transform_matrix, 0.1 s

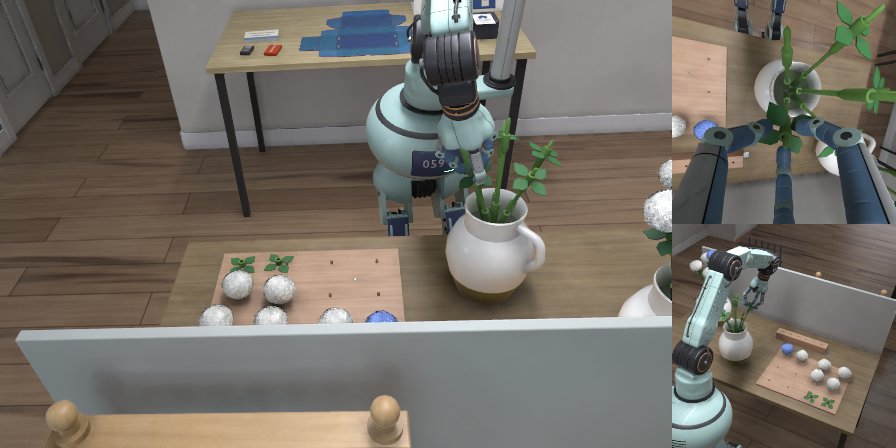R 479 -65 352, -19 29 -94, 53 84 15, 31, tips 0 -23 146, 20 12 146, -21 12 146. Base. Camera 1308 -394 930, -78 6 -63, 13 99 -6
matrix: -0.829 0.526 -0.190 0.479 0.466 0.837 0.287 -0.065 0.310 0.149 -0.939 0.352; gripper: 0.031; thumb: 0.000 -0.023 0.146; index: 0.020 0.012 0.146; middle: -0.021 0.012 0.146
base: 0.000 0.000 0.000

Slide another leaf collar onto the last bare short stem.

matrix: -0.829 0.526 -0.189 0.483 0.466 0.837 0.286 -0.070 0.309 0.149 -0.939 0.370; thumb: 0.000 -0.024 0.147; middle: -0.020 0.011 0.146
